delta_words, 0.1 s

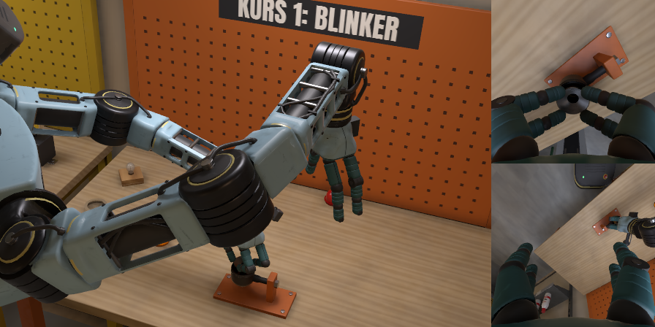R 144 638 907, 0 100 0, -50 0 86, 112, tips 19 -66 131, 19 66 131, -19 66 131, -19 -66 131. L 18 986 1105, -1 100 0, 51 0 -86, 17, tips 19 17 109, 19 -17 109, -19 -17 109, -19 17 109. Base. Camera 1067, 1 55 84, 100 -2 0

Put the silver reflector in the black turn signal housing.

R right 0 L down 6 tipaway 0 open 11t500507500i500494500m500494500r500506501 B500500500
